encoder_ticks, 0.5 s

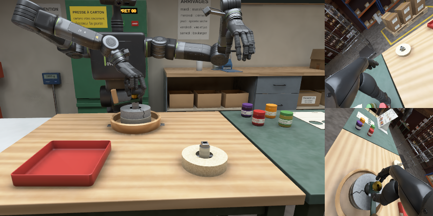R joints 114 16 -110 121 68 -43 59, 342 86 142, -1 0 -100, 51 86 -1, 39, tips 15 19 124, 24 74 126, 6 74 125, -10 40 66, -22 39 60. L joints 62 73 -21 100 75 -95 15, 452 463 299, 0 0 -100, -100 0 0, 96, tips 15 12 123, 21 -106 124, 4 -106 125, -13 -107 122, -28 -104 102. Torso joints 278. Camera 1224 105 326, -96 11 -27, 11 99 0
3348,2230,798,3419,2827,1557,2716,39,15,19,124,24,74,126,6,74,125,-10,40,66,-22,39,60,2757,2883,1809,3180,2903,972,2219,96,15,12,123,21,-106,124,4,-106,125,-13,-107,122,-28,-104,102,278

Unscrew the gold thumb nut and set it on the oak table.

3303,2035,892,3375,2823,1018,3435,39,16,19,124,24,74,125,6,74,125,-10,40,66,-21,39,60,2760,2882,1809,3179,2902,970,2218,96,15,12,123,21,-106,124,4,-106,125,-13,-107,122,-28,-104,102,277
